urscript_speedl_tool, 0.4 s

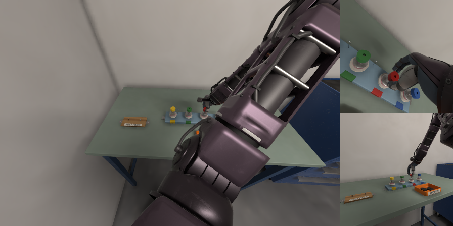R 195 431 446, -1 100 0, 10 0 99, 31, tips 13 17 105, 20 61 106, 6 61 105, -8 34 55, -18 33 48. Base. Head -61 46. Camera 1370, 0 72 69, 100 0 0

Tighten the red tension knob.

speedl(in_tool([-0.001, -0.003, 0.002, 0.02, -0.01, -2.07]), a=5)
rq_move(157)
set_thumb([0.000, 0.000, 0.000])
set_index([0.000, 0.000, 0.000])
set_middle([0.000, 0.000, 0.000])
set_ring([0.000, 0.000, 0.000])
set_little([0.002, 0.000, 0.004])
set_base([0.000, 0.000, 0.000])
set_head([0.00, 0.00])
